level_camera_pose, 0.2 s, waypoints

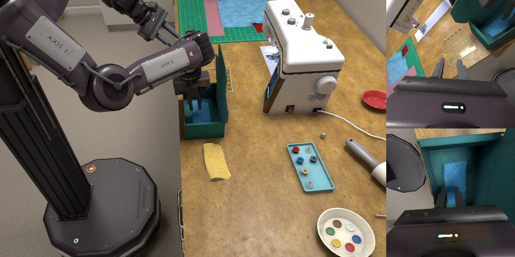R -12 672 745, 9 100 0, 99 -9 6, 18. L -82 548 955, 70 71 4, -46 50 -74, 30. Base. Camera 1484, -2 72 69, 100 3 0
R497668436509600500599491506018 L479637489570571504454550426030 B500500500

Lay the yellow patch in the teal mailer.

R498658435521598501598479506021 L479637489571571504454550426030
